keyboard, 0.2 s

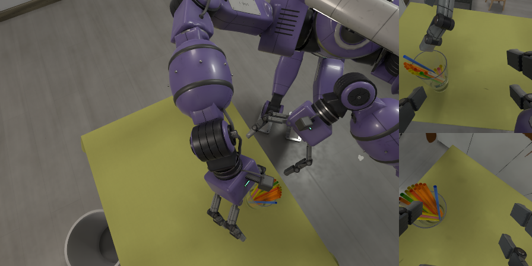R 93 622 67, 36 84 -41, -65 -8 -75, 128. L 153 626 212, -65 69 -33, -63 -24 74, 128. Camera 835, -5 91 40, 100 5 0

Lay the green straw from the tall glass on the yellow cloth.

R> d11 f25 w2 i2 l2 L> a8 f15 s8 i1 l1
